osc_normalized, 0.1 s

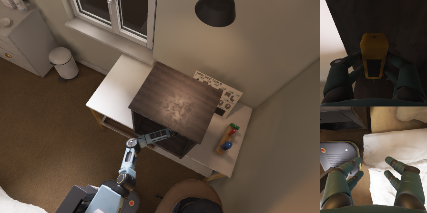R 204 -400 683, 0 0 -100, -1 -100 0, 50, tips 18 -33 131, 19 33 131, -19 33 132, -19 -33 131. L 123 697 1226, -24 1 97, -4 100 -2, 34, tips 18 26 130, 19 -25 130, -19 -25 130, -19 26 131. Base. Camera 195 205 2448, -12 39 -91, 88 47 8

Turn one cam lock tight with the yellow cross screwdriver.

[0.000, 0.002, 0.001, 0.000, 0.000, 0.000, 0.10, 0.000, 0.000, 0.000, 0.000, 0.000, 0.000, 0.000, 0.000, 0.000, 0.000, 0.000, 0.000, -0.014, 0.067, 0.018, -0.008, 0.008, -0.006, 0.65, 0.000, 0.000, 0.000, 0.000, 0.000, 0.000, 0.000, 0.000, 0.000, 0.000, 0.000, 0.000, 0.000, 0.000, 0.000]
